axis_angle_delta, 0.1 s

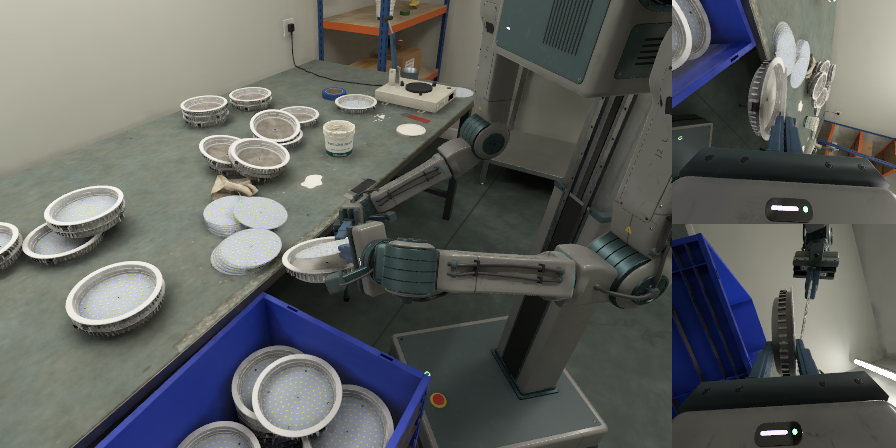R 463 -51 822, 46 87 18, 8 -24 97, 31. L 483 92 927, 24 -83 -50, 11 -49 86, 1. Camera 607 657 1412, -15 -79 -59, -98 19 -1

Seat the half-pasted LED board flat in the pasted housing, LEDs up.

right position: 0.0 0.0 0.0; rotation: 0.78 -0.62 0.05 0.3; gripper: 0.0
left position: 0.0 0.0 -0.1; rotation: -0.98 -0.14 -0.11 0.1; gripper: 0.0
